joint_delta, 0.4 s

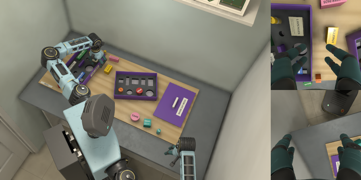R joints 77 68 -70 127 -89 100 130, 380 -237 201, 0 0 -100, -33 95 0, 112, tips 19 -66 131, 19 66 131, -19 66 131, -19 -66 131. L joints 64 107 -81 98 -84 73 -67, 312 578 106, 1 -2 -100, 54 -84 2, 46, tips 19 31 131, 19 -31 131, -19 -31 131, -19 31 131. Torso joints 699. Base. Camera -50 -452 1555, 28 43 -86, 87 -50 3

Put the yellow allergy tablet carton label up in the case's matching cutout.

R500501500501501500500500 L483400487435530443514501t500500500i500500500m500500500r500500500
